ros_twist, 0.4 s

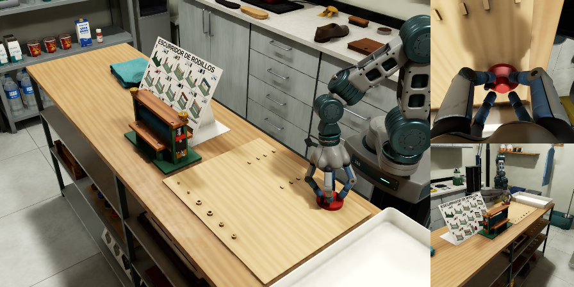R 367 44 45, 4 27 -96, -62 77 19, 44, tips 0 -31 157, 31 0 157, 0 32 158, -32 0 157. Base. Camera 1185 644 875, -46 -69 -56, -83 56 0

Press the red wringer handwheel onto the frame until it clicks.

twist: {linear: {x: 0.000, y: 0.000, z: 0.000}, angular: {x: 0.00, y: 0.00, z: 0.00}}
gripper: {position: 0.035}
thumb: {thumb_x: 0.000, thumb_y: 0.011, thumb_z: 0.002}
index: {index_x: -0.010, index_y: 0.000, index_z: 0.002}
middle: {middle_x: 0.000, middle_y: -0.014, middle_z: 0.001}
ring: {ring_x: 0.011, ring_y: 0.000, ring_z: 0.003}
cmd_vel: {linear: {x: 0.000, y: 0.000}, angular: {z: 0.000}}
